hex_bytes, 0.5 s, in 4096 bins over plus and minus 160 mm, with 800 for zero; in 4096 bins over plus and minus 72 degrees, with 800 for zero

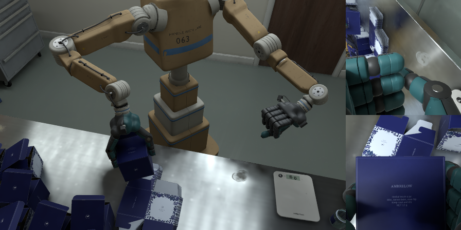R -167 921 676, 16 87 -47, -98 9 -17, 120, tips 0 -79 180, 43 67 183, 14 67 183, -14 67 183, -43 67 183. L 410 936 799, -75 59 -29, 56 81 18, 0, tips 0 0 181, 43 -9 145, 14 -9 145, -14 -9 145, -43 -9 145. Camera 1125, 0 72 70, 100 0 0

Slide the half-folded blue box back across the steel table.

785D0C97561779AA985428008008008008008008008008008008008008008008007E37EA731800800800FFF8008008008008127F9800800800800800800800800800
